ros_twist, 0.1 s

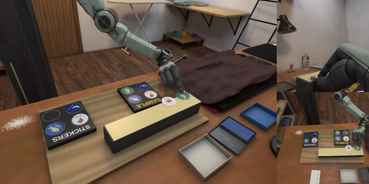R 652 -322 85, 32 -81 -50, -51 -59 63, 0, tips 19 47 149, 22 62 150, 8 53 86, -13 48 76. Base. Camera 430 -871 457, 7 81 -58, 100 -5 6

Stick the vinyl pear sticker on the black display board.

twist: {linear: {x: -0.004, y: -0.004, z: 0.011}, angular: {x: 0.03, y: -0.03, z: 0.00}}
gripper: {position: 0.000}
thumb: {thumb_x: 0.000, thumb_y: 0.000, thumb_z: 0.000}
index: {index_x: 0.000, index_y: 0.000, index_z: 0.000}
middle: {middle_x: 0.003, middle_y: 0.000, middle_z: -0.011}
ring: {ring_x: 0.000, ring_y: 0.000, ring_z: 0.000}
cmd_vel: {linear: {x: 0.000, y: 0.000}, angular: {z: 0.00}}
